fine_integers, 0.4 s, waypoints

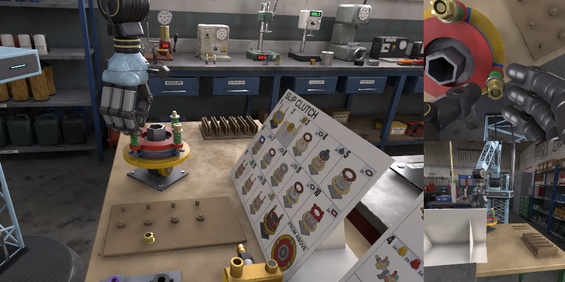R 610 56 1030, 0 0 -100, -10 -99 0, 32, tips 0 -28 175, 30 22 177, 0 28 179, -30 22 177. Base. Camera 990 -571 1308, -24 88 -41, 96 28 4
60954,5560,102953,-31347,1649,13,3242,0,-2822,17535,3034,2237,17712,0,2750,17851,-3034,2234,17718,0,0,0

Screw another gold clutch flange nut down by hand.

60977,5451,103033,-29226,-11372,24,3005,0,-2869,17566,3034,2519,17778,0,2584,17832,-3034,2515,17784,1,5,-3
